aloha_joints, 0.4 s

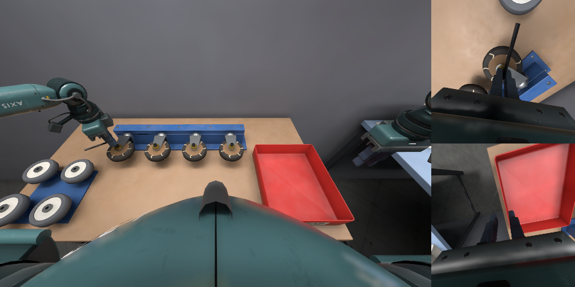R joints 79 93 -77 120 92 -92 27, 329 -420 207, 1 0 -100, -1 100 0, 24. L joints 106 66 -120 95 -85 73 -35, 459 391 136, 1 -1 -100, 88 48 1, 5. Torso joints 445. Base. Head 0 50. Camera 106 0 548, 64 0 -76, 0 -100 0
[1.841, 1.147, -2.101, 1.655, -1.480, 1.268, -0.606, 0.05, 1.383, 1.628, -1.337, 2.103, 1.601, -1.600, 0.469, 0.22, 0.445, 0.000, 0.000, 0.000, 0.001, 0.871]

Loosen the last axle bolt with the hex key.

[1.902, 1.159, -2.079, 1.658, -1.456, 1.348, -0.619, 0.00, 1.433, 1.368, -1.404, 2.144, 1.561, -1.608, 0.765, 0.27, 0.446, 0.000, 0.000, 0.000, 0.003, 0.871]
